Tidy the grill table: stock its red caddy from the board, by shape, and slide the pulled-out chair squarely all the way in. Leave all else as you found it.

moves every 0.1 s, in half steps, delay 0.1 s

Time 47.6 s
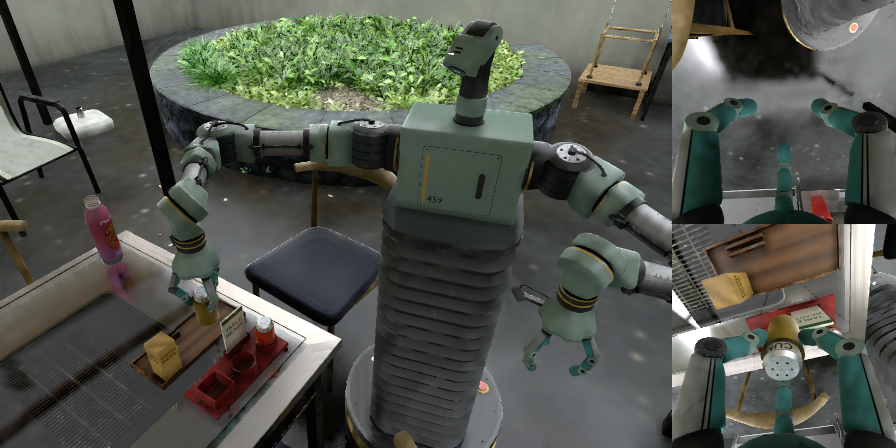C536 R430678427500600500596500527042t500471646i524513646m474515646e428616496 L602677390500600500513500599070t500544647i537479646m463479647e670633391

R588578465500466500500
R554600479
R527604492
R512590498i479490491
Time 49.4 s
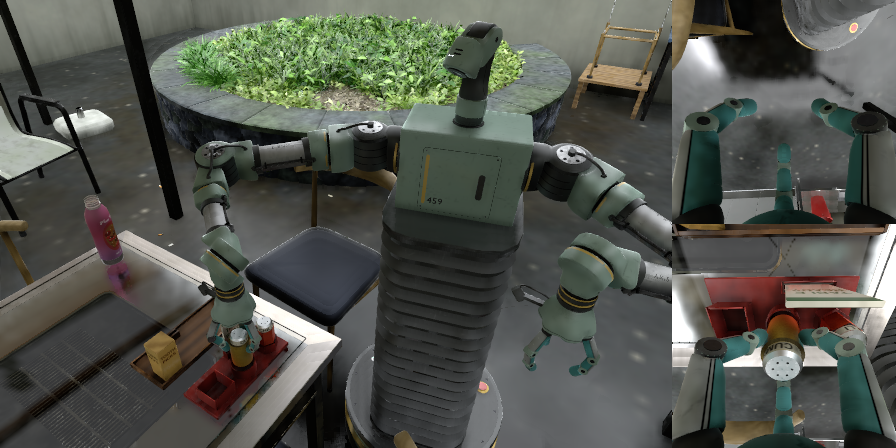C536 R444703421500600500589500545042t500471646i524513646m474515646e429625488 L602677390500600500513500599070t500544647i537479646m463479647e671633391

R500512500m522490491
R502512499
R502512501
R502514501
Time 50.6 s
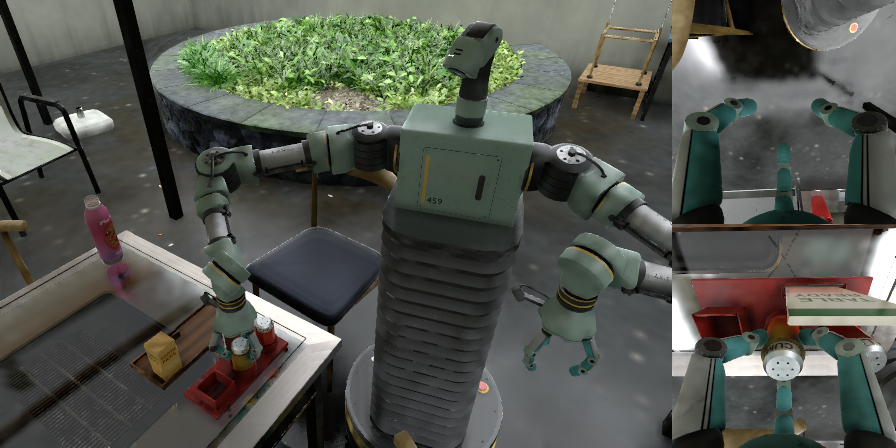C536 R444711421500600500589500545042t500471646i524513646m474515646e430628486 L602677390500600500513500599070t500544647i537479646m463479647e671633391

R502510501
R502496501
hold
hold
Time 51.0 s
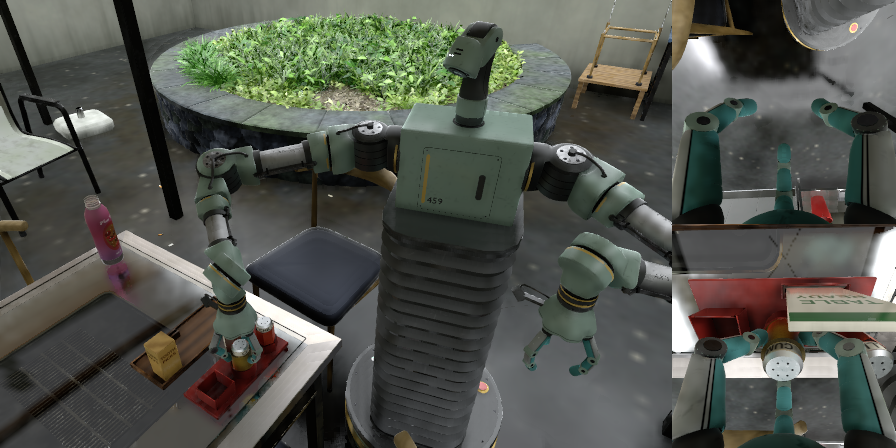C536 R444711421500600500589501545042t500471646i524513646m474515646e430629486 L602677391500600500513500599070t500544647i537479646m463479647e671633391

hold
hold
hold
Rt500514495i480491491m520490491
R501494502t500507498i490495497m510495497
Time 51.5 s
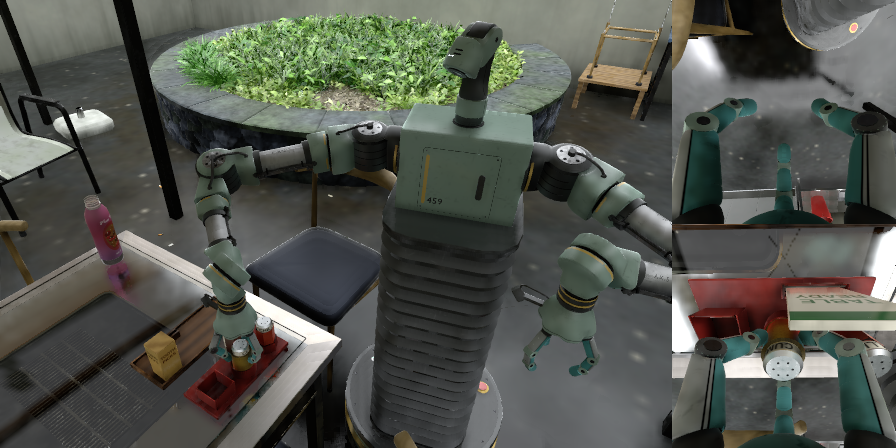C536 R444711421500600500589500545042t500471646i524514646m474515646e430629486 L602677391500600500513500599070t500544647i537479646m463479647e670633391

R501490502t500499500i500500501m500500501
R501486502t500498500i501501500m499501500
R502482501t500497500i502501500m498501500
R502470501t500497500i503502499m497502499
R502454501t500492500i510506499m493504499
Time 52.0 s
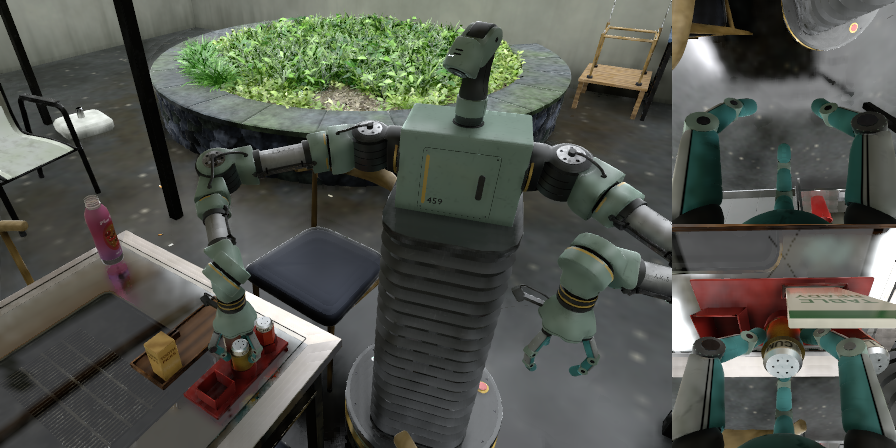C536 R444710421500600500589500545048t500468646i527515647m472517647e429628486 L602677390500600500513500599070t500544647i537479646m463479647e670633391

R501432502t500489501i513508500m490506500
R497414503500498500500t500490500i510506500
R473402502500492500500t500494500
R444402500500484500500
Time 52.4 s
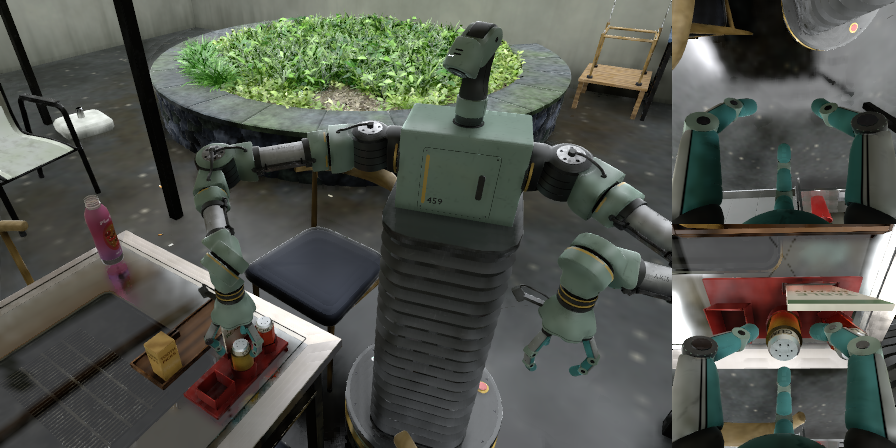C536 R443701421500600499589501545071t500457646i538522647m463522646e429624488 L602677390500600500513500599070t500544647i537479646m463479647e670633391

R408424499500472500500
R379452499502464499500
R361478498502458499500
R353490499500456500500
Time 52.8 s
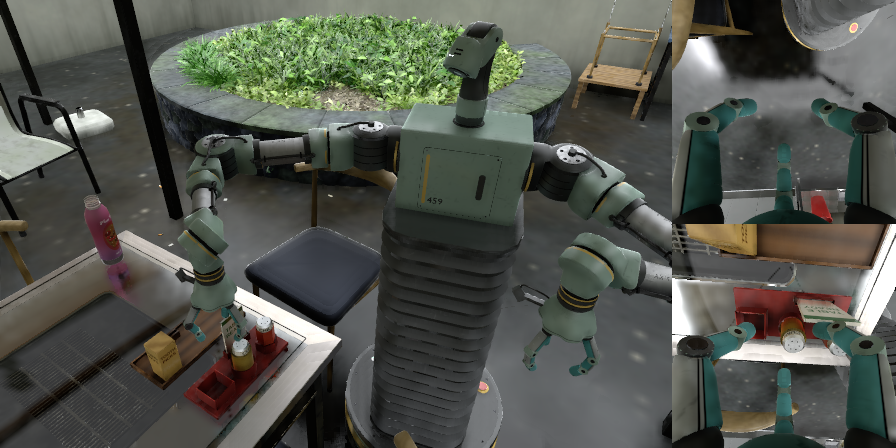C536 R433690420500600499584500555073t500455646i539522647m462522646e428621491 L602677391500600500513500599070t500544647i537479646m463479647e671633391

R355496498500456500500
R362498500498458501500
R382508503501464502500
R404518502501470502500e510512457
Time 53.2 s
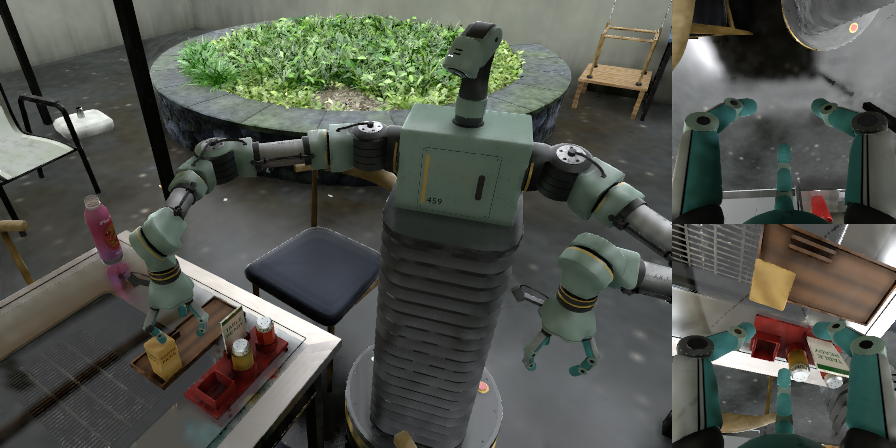C536 R408690420501600500568499573074t500455646i539522647m462523646e429623487 L602677390500600500513500599070t500544647i537479646m463479647e671633391

R440526502
R467530502
R488522502
R496514501499498502500
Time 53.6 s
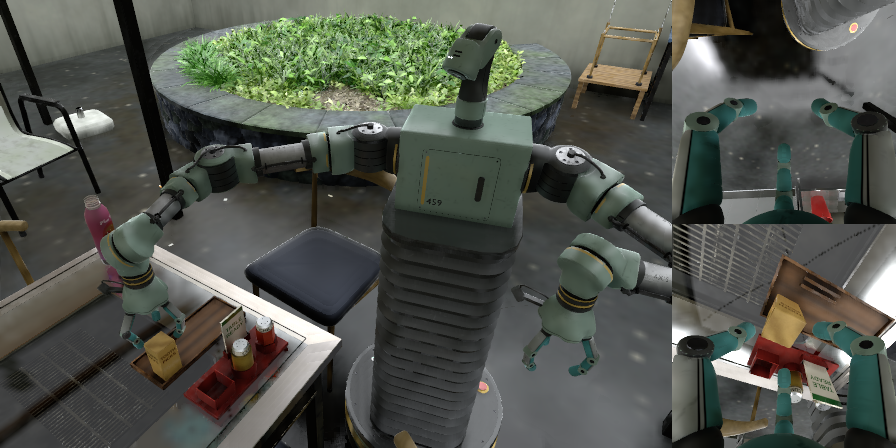C536 R398694420501600500560499580074t500455646i539522647m462523646e430625483 L602677390500600500513500599070t500544647i537479646m463479647e670633391

hold
R502502501
hold
hold
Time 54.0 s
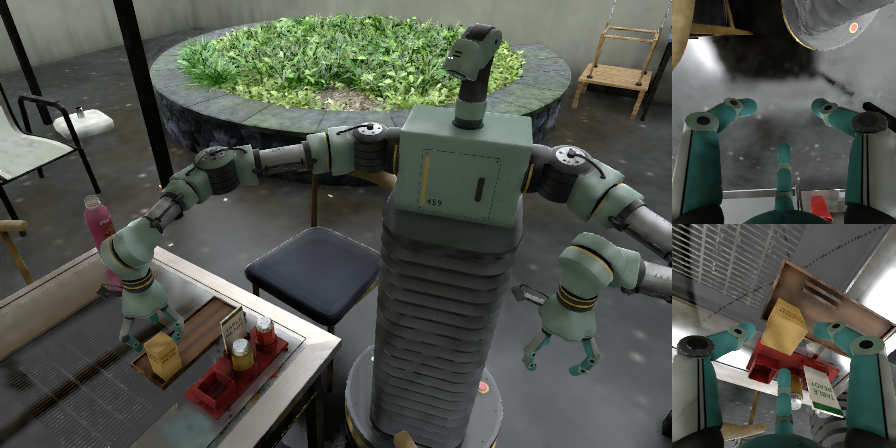C536 R398696420500600500559500580074t500455646i539522647m462523646e430625483 L602677391500600500513500599070t500544647i537479646m463479647e670633391

hold
R501512502500498500500
R498528501500496500500
R498548501
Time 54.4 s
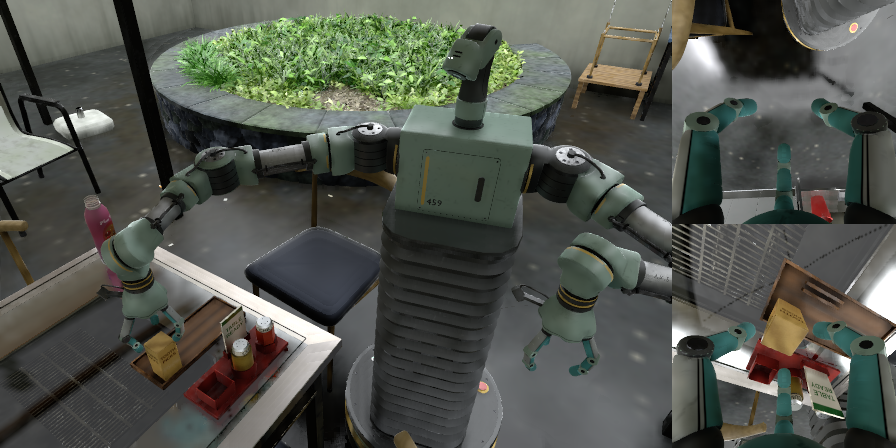C536 R398697420500600500559500581074t500455646i539522647m462523646e430626482 L602677391500600500513500599070t500544647i537479646m463479647e670633391

R500560500500496500500
R500560500
R501550502
R502532501
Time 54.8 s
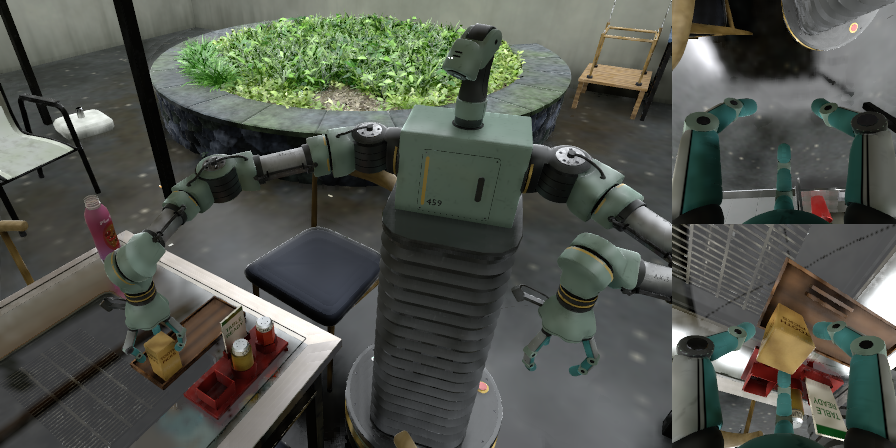C536 R397705420500600500558500582074t500455646i539522647m462523646e431629481 L602677390500600500513500599070t500544647i537479646m463479647e670633391

hold
hold
hold
hold
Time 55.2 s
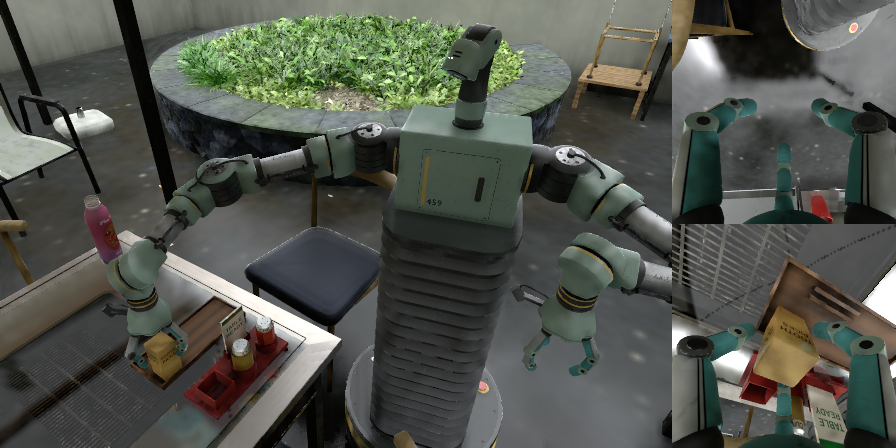C536 R397709420500600500558500582073t500455646i539522647m462522646e431632480 L602677391500600500513500599070t500544647i537479646m463479647e670633391

Rt500504500i496498500m503498500
Rt500505500m504497500
Ri496498500m504497500
Rt500505500i496497500m504497500
Rt500504500i496497500m504498500
Rt500504500i496497500m504498500
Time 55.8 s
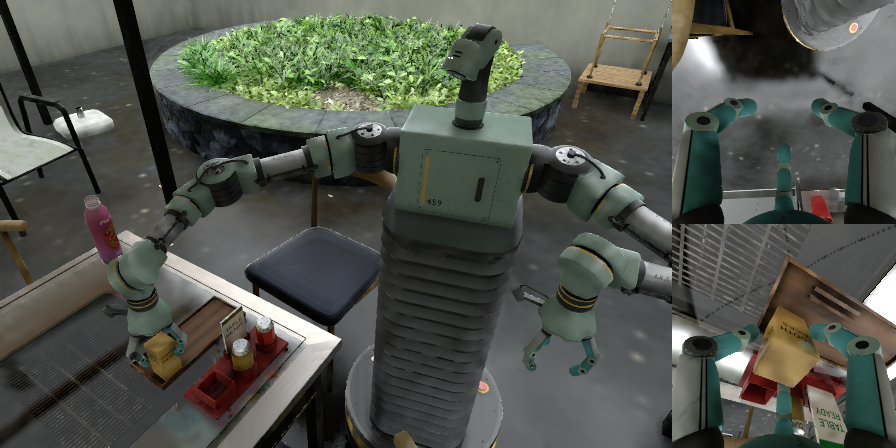C536 R397709420500600500557500582062t500462646i534520647m466519647e431632480 L602677391500600500513500599070t500544647i537479646m463479647e670633391

Rt500504500i495498500m504498500
Rt500504500i495498500m504498500
Rt500504500i500501500m500501500
Rt500504501m500501500
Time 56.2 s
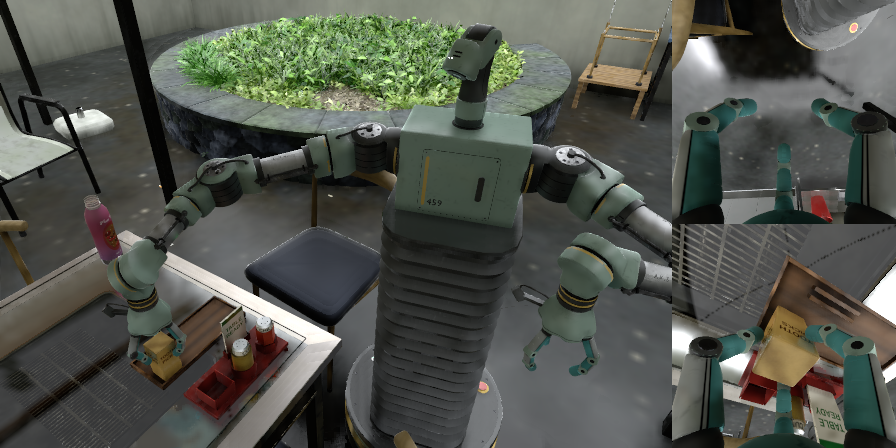C536 R398709420500600500557500582054t500467646i531517647m468517647e431632480 L602677391500600500513500599070t500544647i537479646m463479647e670633391

Rt500504500
Rt500505500
Rt500501500i499499500
Rt500504499i493496498m507496498
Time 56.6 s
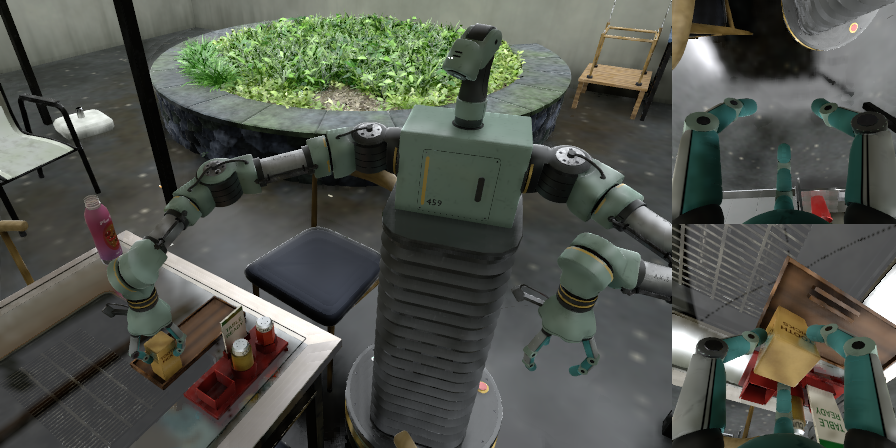C536 R397709420500600500558500582053t500471647i533519647m468519647e431632480 L602677390500600500513500599070t500544647i537479646m463479647e670633391

Rt500507497i487493496m513493496
Rt500510496i484492495m516491495
R502494501
R502480501m515493495
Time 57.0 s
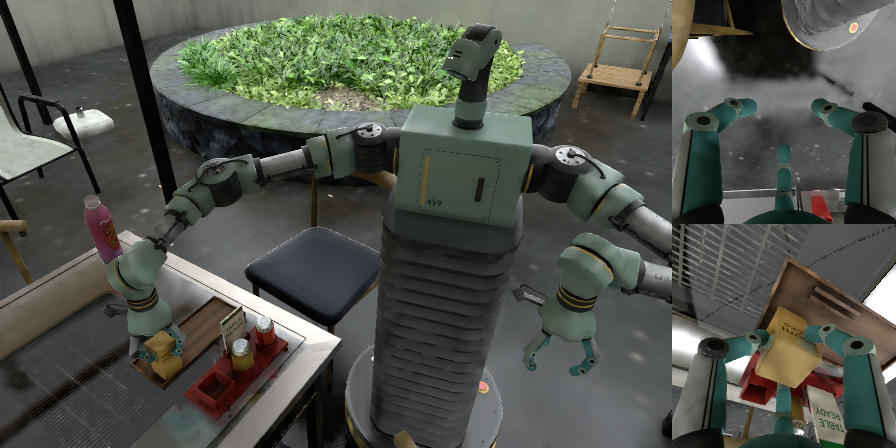C536 R397709420500600500558500582048t500473646i530516646m469516646e431632480 L602677391500600500513500599070t500544647i537479646m463479647e670633391

R502460501m515494495
R508436500
R517420495
R546424480500498500500
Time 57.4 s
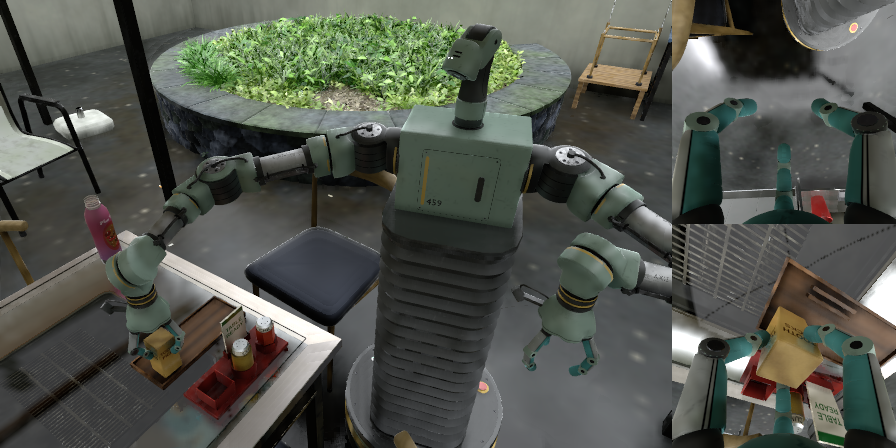C536 R398705420500600500558500582047t500474645i530516646m470516646e431630481 L602677390500600500513500599070t500544647i537479646m463479647e670633391

R579440463500496500500
R610462448i485495496m516495496e504482478
R624480441500494500500e507484467
R624490441
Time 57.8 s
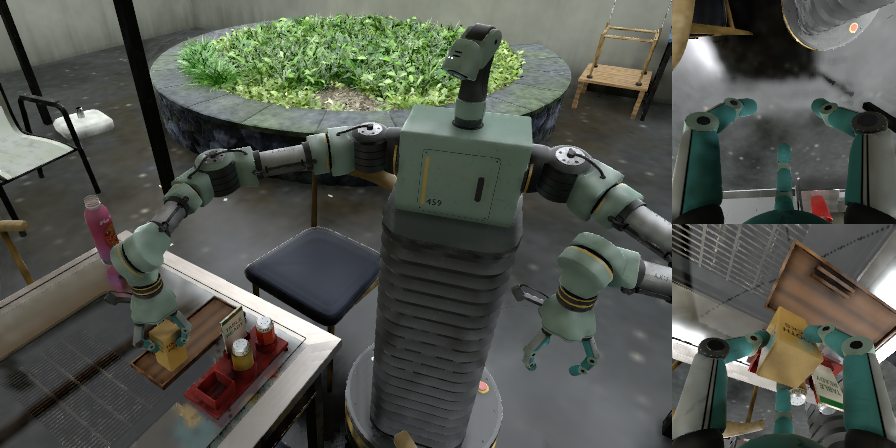C536 R406696415500600500556500583047t500474645i530516646m470516646e430626481 L602677391500600500513500599070t500544647i537479646m463479647e670633391

R617494445500496500500i484495495m516495495
R601494455499496498500
R585496464
R559500476
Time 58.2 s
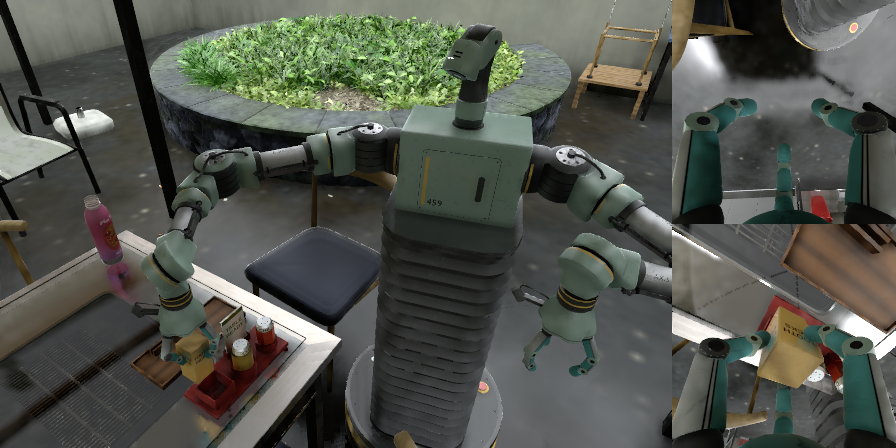C536 R425695406500600500554500584047t500474645i531516646m470517646e432624475 L602677390500600500513500599070t500544647i537479646m463479647e670633391

R539502484
R520504492t500506498i483496495
hold
hold
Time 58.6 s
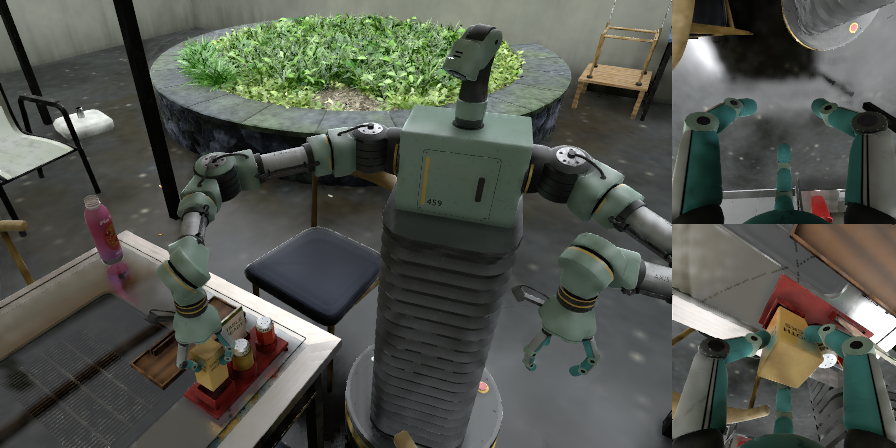C536 R431695403500600500554500584047t500474645i530517646m470517646e432625473 L602677390500600500513500599070t500544647i537479646m463479647e670633391

hold
Ri484496495m516496495
Rt500505498
hold
Rt500505499
Rm517496495
hold
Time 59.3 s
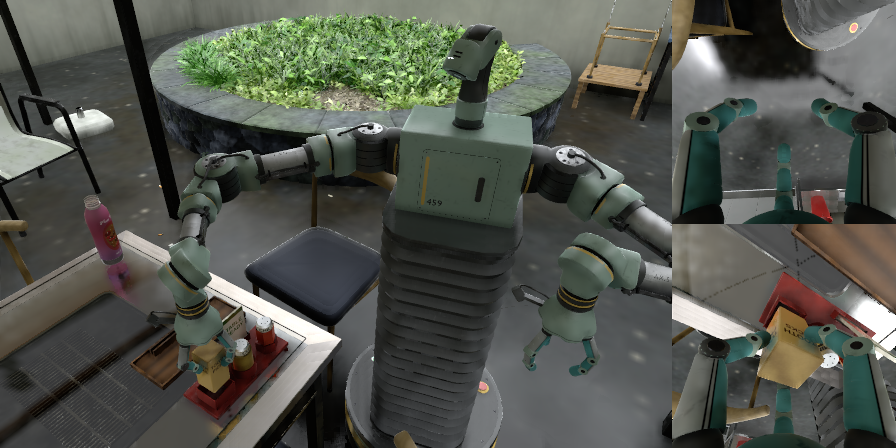C536 R431696403501600500554500584047t500475645i530517646m470517646e432625473 L602677390500600500513500599070t500544647i537479646m463479647e670633391

hold
R501496504t500504498
hold
Ri483496495
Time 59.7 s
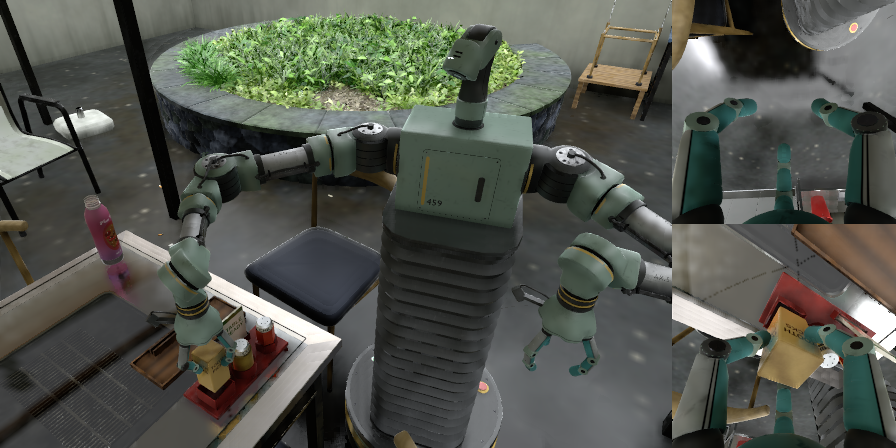C536 R431696403501600500554500584047t500475645i530517646m470517646e432625473 L602677390500600500513500599070t500544647i537479646m463479647e670633391

hold
Rt500504499
Ri483497495m517496495
hold
R502500499
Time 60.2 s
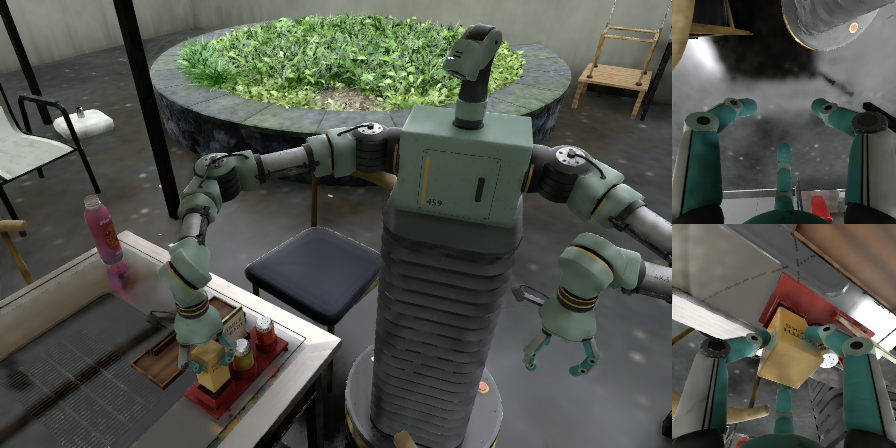C536 R431696403501600500554500584047t500475646i530517646m470517646e432625473 L602677390500600500513500599070t500544647i537479646m463479647e670633391

R501504498502502499500
R501508496504504499500t500503499
R500510494m517497495
R501510496504504499500
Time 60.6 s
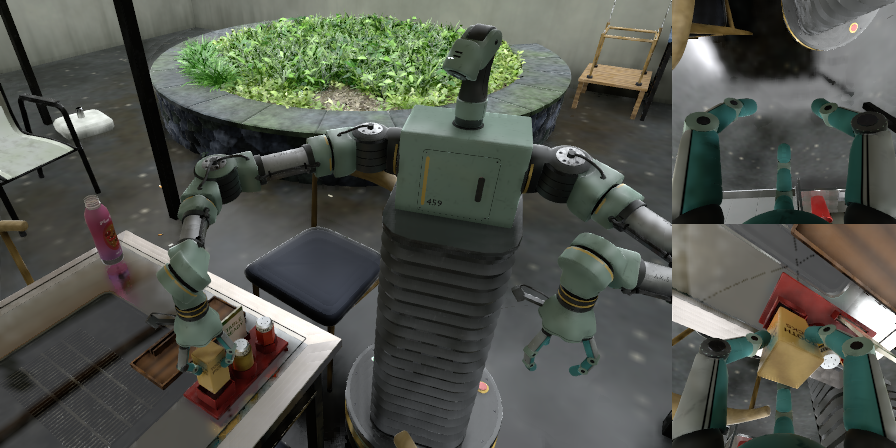C536 R431697402501600501555499584047t500475646i530518646m470517646e433625472 L602677391500600500513500599070t500544647i537479646m463479647e670633391

R501512498504504499500
R502512499
R500512500
R500512500
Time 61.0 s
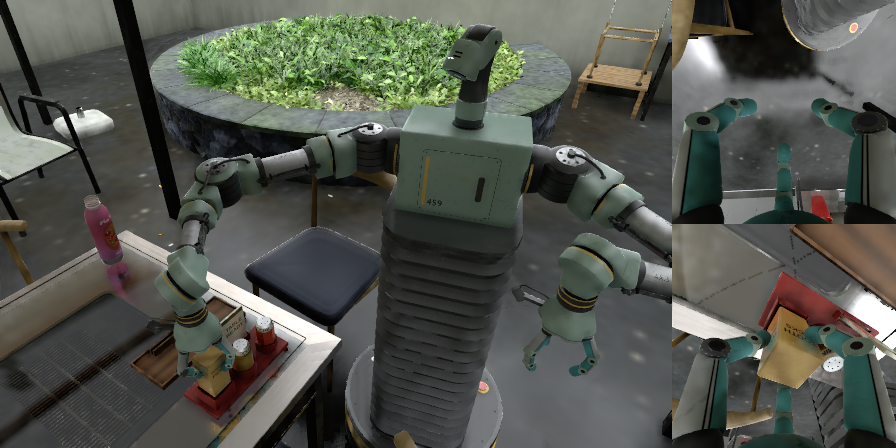C536 R431699402502600503556497583047t500475646i530518646m470518646e433626470 L602677390500600500513500599070t500544647i537479646m463479647e670633391

R501514502
R502514501
R502514501
R502512501
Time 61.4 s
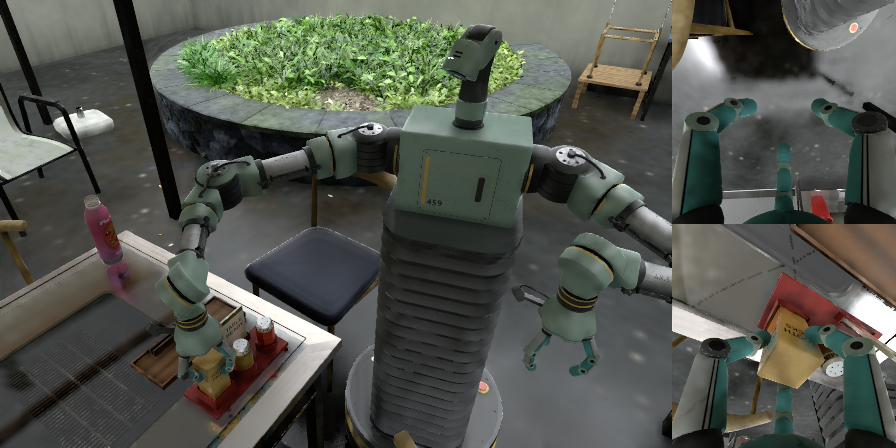C536 R431702402502600503556496583047t500475646i530518646m470518646e434628469 L602677390500600500513500599070t500544647i537479646m463479647e670633391

R501512502
R501514502
R501514502
R502514501
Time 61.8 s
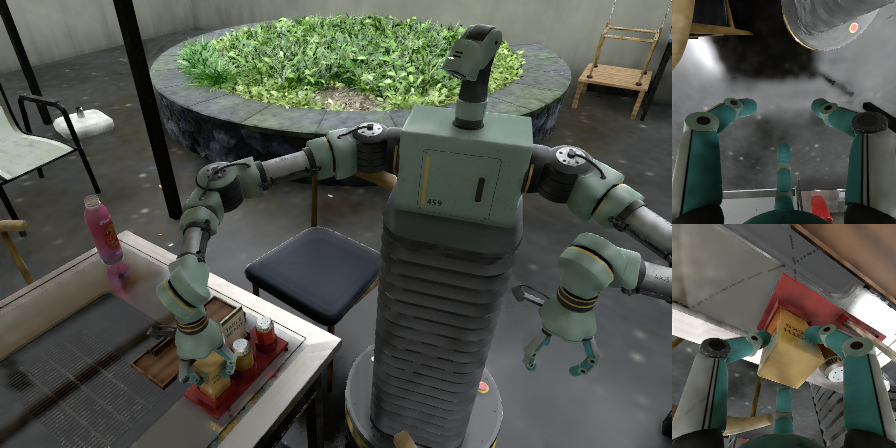C536 R430704402502600503556497583047t500475646i530518646m470518646e434629469 L602677390500600500513500599070t500544647i537479646m463479647e670633391

R502514501t500502499
R502514501
R502512501
R503512503
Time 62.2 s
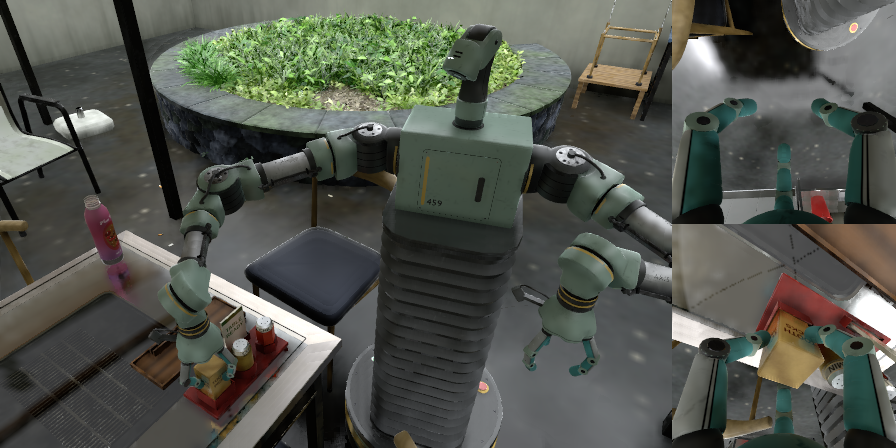C536 R431707402502600503556497583048t500474645i530517646m470517646e434631469 L602677390500600500513500599070t500544647i537479646m463479647e670633391

R503512503
R501510504
hold
R501496502
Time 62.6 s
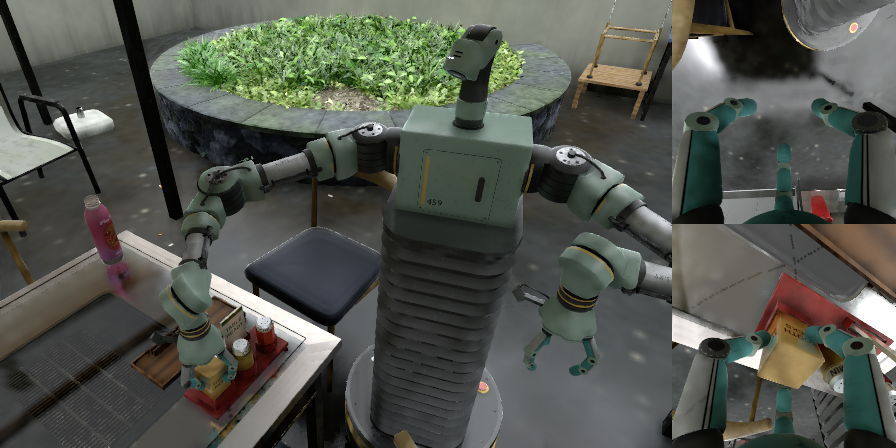C536 R431708402502600503556497583047t500474645i530517646m470517646e435631468 L602677391500600500513500599070t500544647i537479646m463479647e670633391

hold
hold
hold
hold
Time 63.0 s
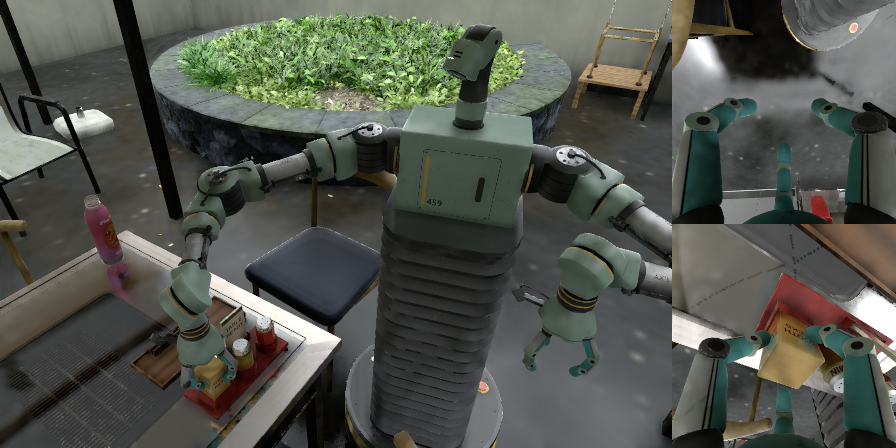C536 R431708402502600503556496583048t500474645i530518646m470517646e435631468 L602677390500600500513500599070t500544647i537479646m463479647e670633391

hold
R502494501t500501500i490498498m510498498
R502490501t500501500i498500500m502500500
R502486501t500499500i501501500m499501500
R502482501t500497500i502501500m498501500
R501470504t500496500i503502500m497502500
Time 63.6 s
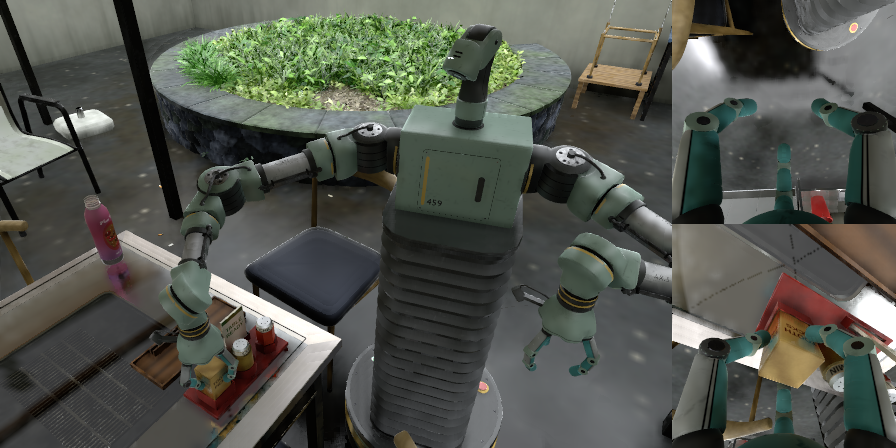C536 R431707402502600503556497583051t500474646i532518647m468518647e434631469 L602677390500600500513500599070t500544647i537479646m463479647e670633391

R503456503t500491501i505503500m495503500
R503434503t500482501i511507500m489507500
R504416505t500484501i508505500m492505500
R514400519t500489500i504502500m496502500
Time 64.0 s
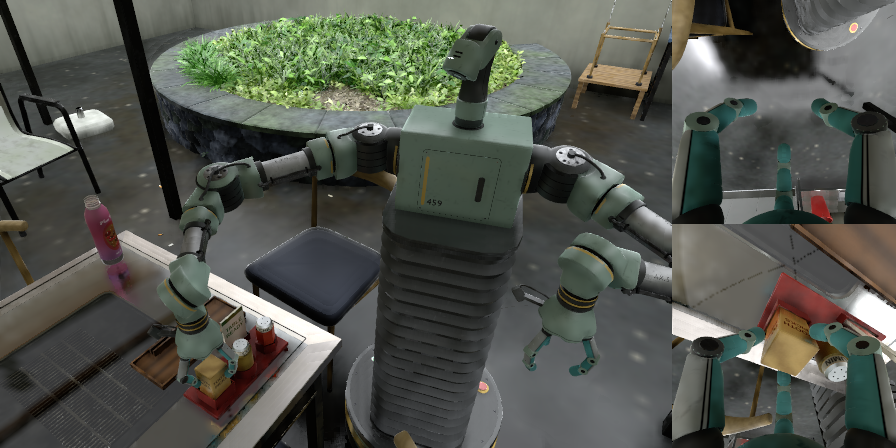C536 R431701402502600503556497583072t500459647i540523647m461523647e434627470 L602677390500600500513500599070t500544647i537479646m463479647e670633391

R528394537
R546404563
R562422586
R568440594
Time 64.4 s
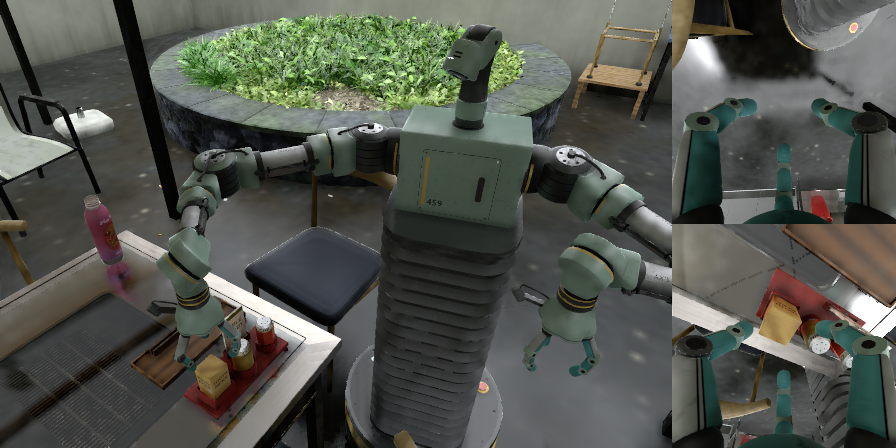C536 R435686407501600503556497583080t500452647i542524647m459524647e431620478 L602677390500600500513500599070t500544647i537479646m463479647e670633391

R567454590
R557466577
R546474561
R531482541
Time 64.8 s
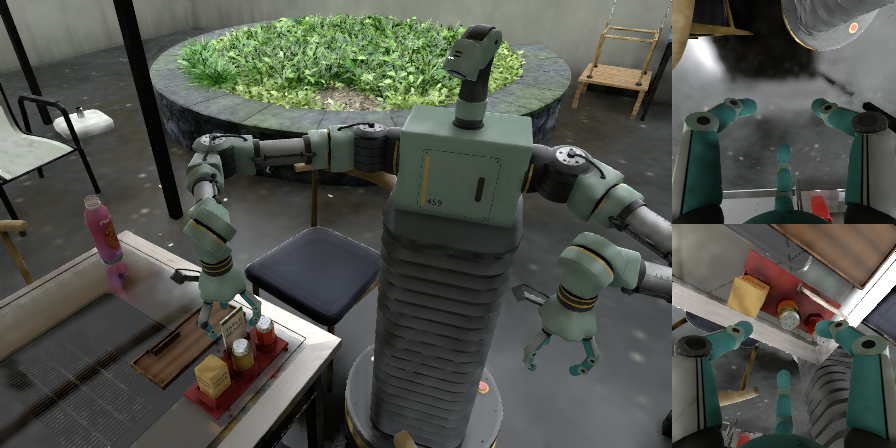C536 R444680420501600502556497583080t500452647i542524647m459524647e429618488 L602677391500600500513500599070t500544647i537479646m463479647e670633391

R520488525
hold
hold
hold
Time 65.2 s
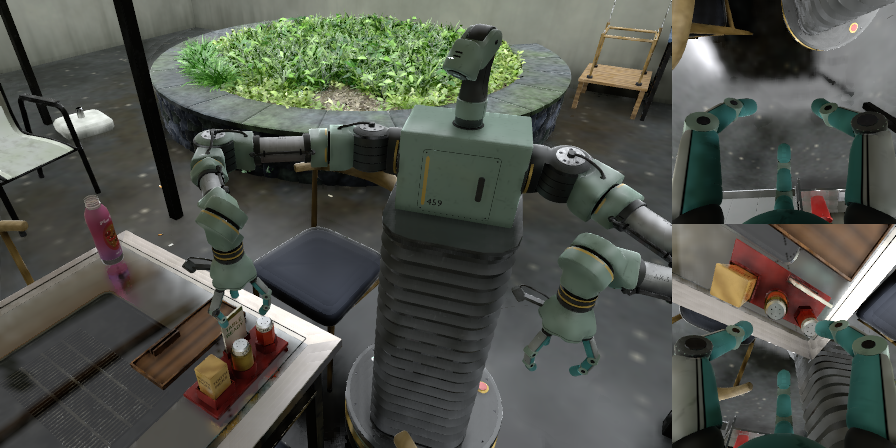C536 R447678424501600503556497583080t500452647i542524647m459524647e428617490 L602677390500600500513500599070t500544647i537479646m463479647e670633391

hold
hold
B496501497
B489502491
B480504484
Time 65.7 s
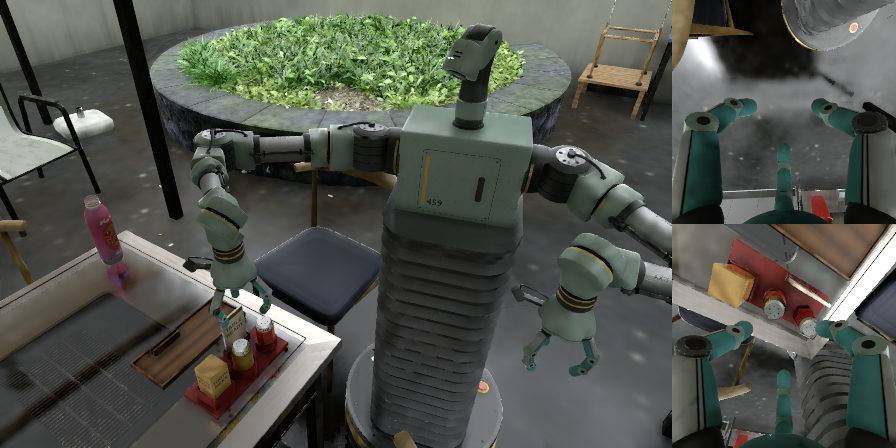C536 R447679425502600503557496582080t500452647i542524647m459524647e429617491 L601677391500600501514499599070t500544647i537479646m463479647e670633391

B471506477
B463508470
B455510464
B449512459
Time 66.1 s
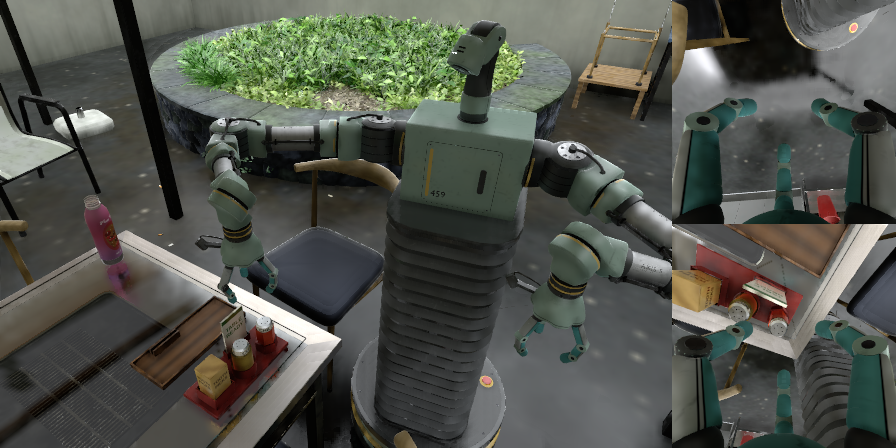C536 R449678449502600503563497577080t500452647i542524647m459524647e437617517 L601677402500600500522500598070t500544647i537479646m463479647e669633396

B443514454
B438515449
B434517445
B430518443
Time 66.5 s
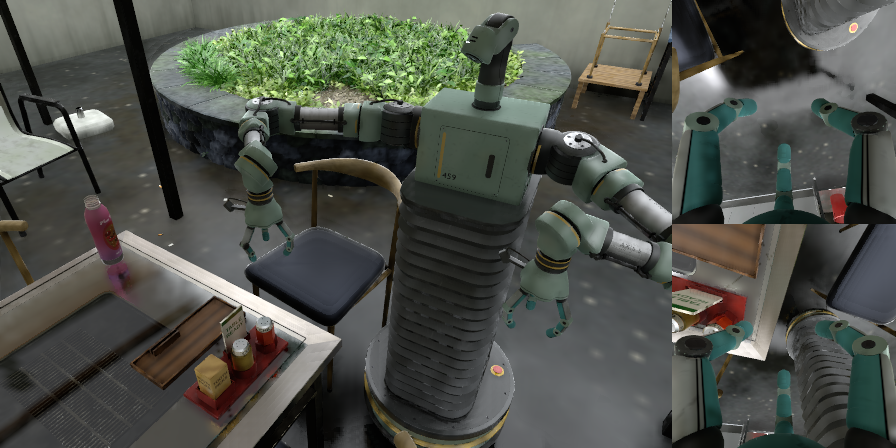C536 R458678487502600503573496568080t500452647i542524647m459524647e455617556 L601677420500600500535500594070t500544647i537479646m463479647e669633405

B427518441
B426518439
B426519438
B426519439
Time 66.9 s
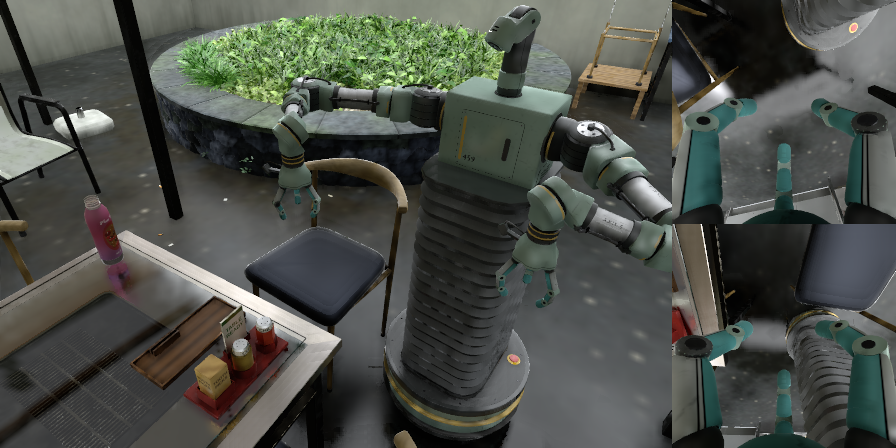C536 R475678532503600502584497554080t500452647i542524647m459524647e484617601 L605677442500600500550500586070t500544647i537479646m463479647e669633416

B427519441
B429518443
B433517445
B438515449
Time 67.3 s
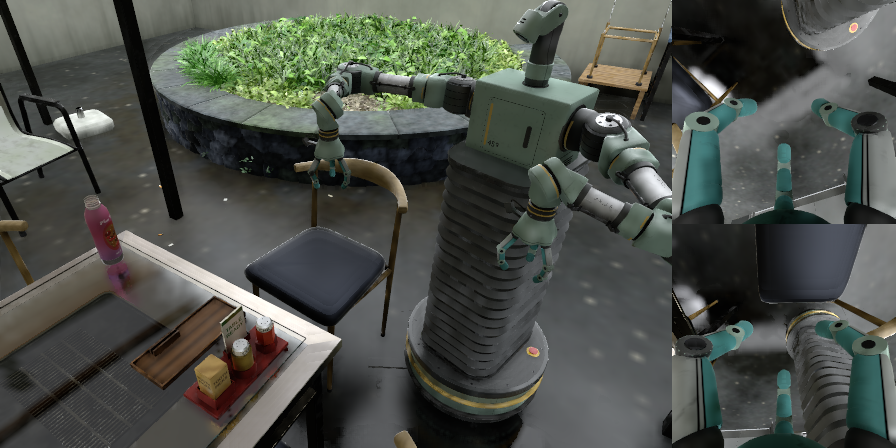C536 R500678572503600502591497540080t500452647i542524647m459524647e519617638 L613677462500600500564500577070t500544647i537479646m463479647e672634426

B443514453
B449512458
B455510464
B463508470
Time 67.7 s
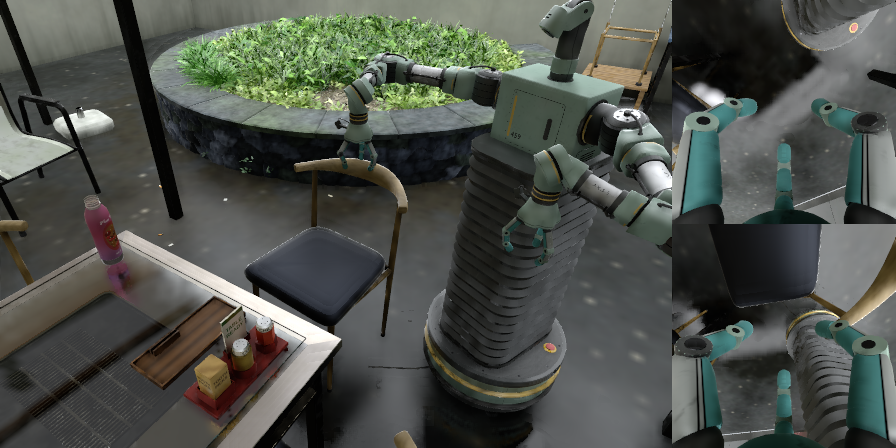C536 R521678599503600501596497529080t500452647i542524647m459524647e548617662 L621677476500600500572500569070t500544647i537479646m463479647e674634433

R502498499 B471506476
B479504483
B488503490
B495500497
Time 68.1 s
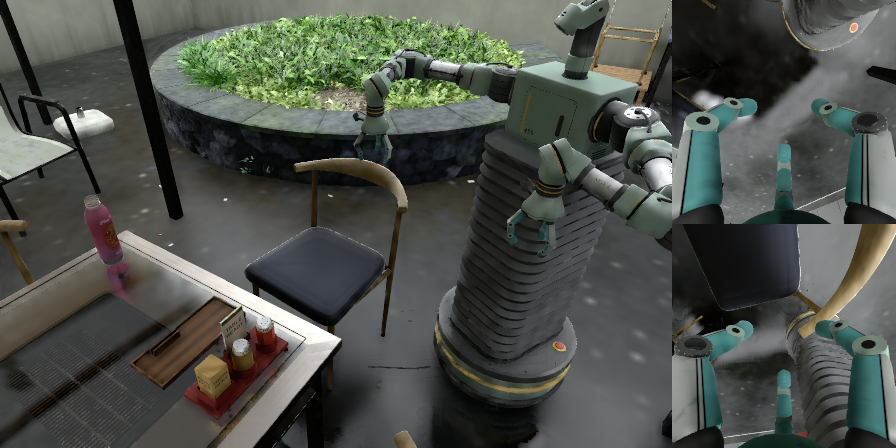C536 R531678609503600501597497524080t500452647i542524647m459524647e560617670 L624677482500600500576500565070t500544647i537479646m463479647e675634436

B499496500
B498491503
B496485504
R504496507498500501500 B494479506
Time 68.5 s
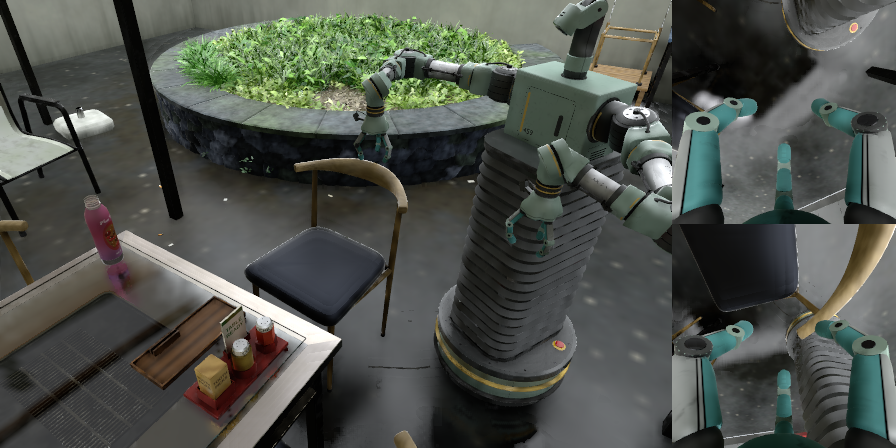C536 R530678611503600502597496524080t500452647i542524647m459524647e561617674 L624678484500600501576499565070t500544647i537479646m463479647e676634439

B493473507
B492468509
B491462510
B490457512
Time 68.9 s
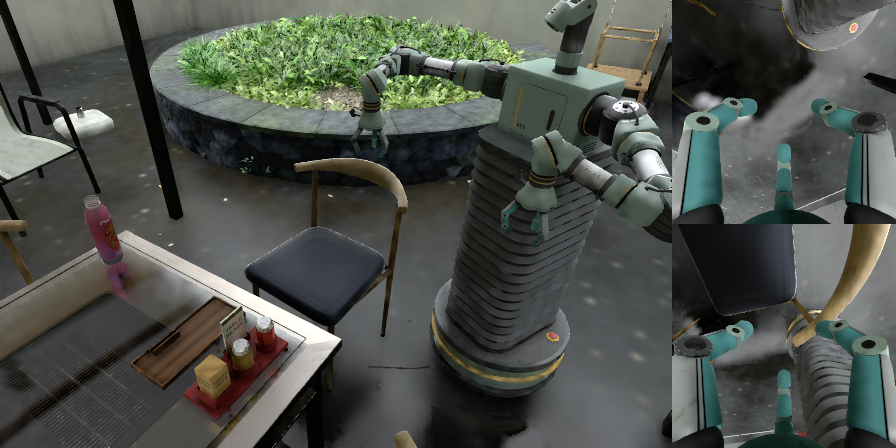C536 R527678619503600501596497526080t500452647i542524647m459524647e557617681 L623677494500600501574500567070t500544647i537479646m463479647e676633448

B488453513
B487449514
B486444515
B486440516
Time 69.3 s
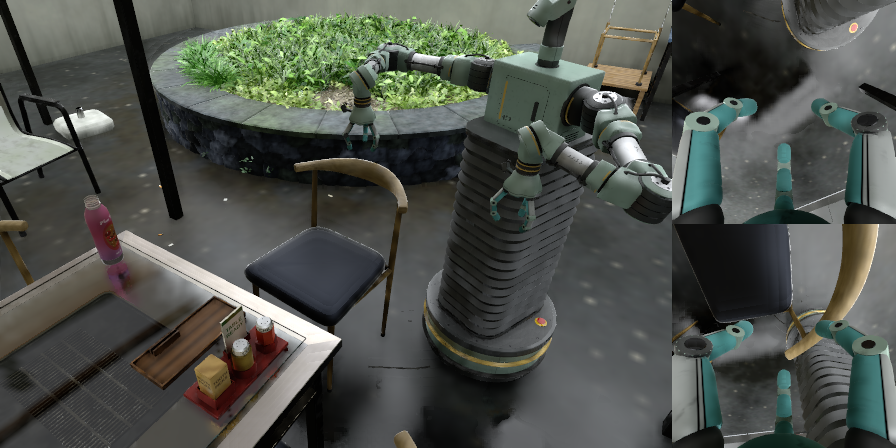C536 R519678635503600501595497530080t500452647i542524647m459524647e545617699 L620677513500600501572500570070t500544647i537479646m463479647e674633472

B484436517
B484433518
B483430519
B483428520
